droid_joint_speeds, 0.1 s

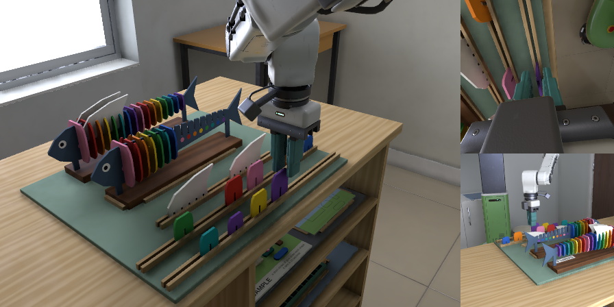R joints -99 73 124 108 -60 -66 47, 568 215 875, 0 0 -100, -93 -37 0, 20. Torso joints 582. Camera 25 604 1259, 78 -40 -48, -47 -88 -2

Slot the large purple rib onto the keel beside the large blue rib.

[0.00, -0.02, 0.01, -0.03, 0.01, 0.01, 0.01, 1.00, 0.000]
